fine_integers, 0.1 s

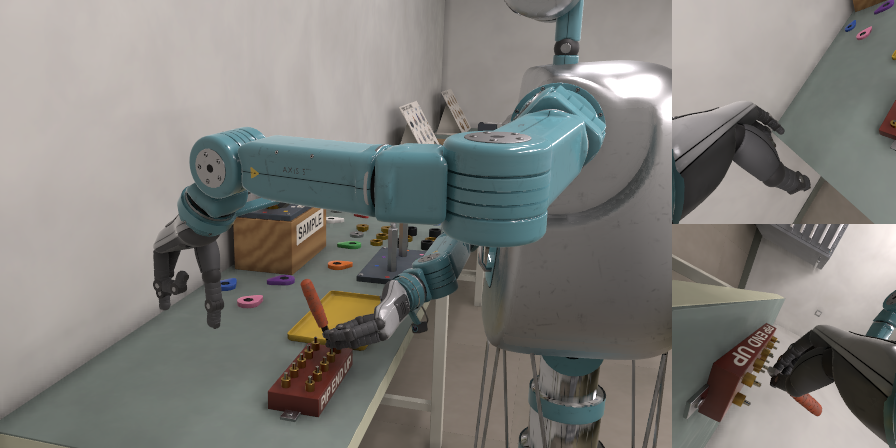R 364 187 72, 89 36 -29, -36 93 6, 4, tips 15 36 124, 21 54 125, 5 56 125. L 460 455 207, 0 0 -100, -95 32 0, 51, tips 15 -1 125, 15 -92 125, 6 -44 74. Base. Camera 30 1142 517, 32 -92 -25, -95 -33 0
36364,18730,7183,-3106,18491,3098,378,1490,3625,12442,2149,5416,12516,495,5588,12484,46045,45498,20704,18299,-25496,-34,5135,1516,-145,12460,1509,-9198,12532,615,-4362,7424,0,0,0

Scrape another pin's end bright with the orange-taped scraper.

36123,18926,6672,-3129,18549,3017,0,2262,6947,10829,1884,2991,11226,499,4536,11932,46055,45485,20687,18296,-25494,-38,5117,1533,-146,12462,1513,-9193,12535,617,-4363,7435,-20,-4,-1
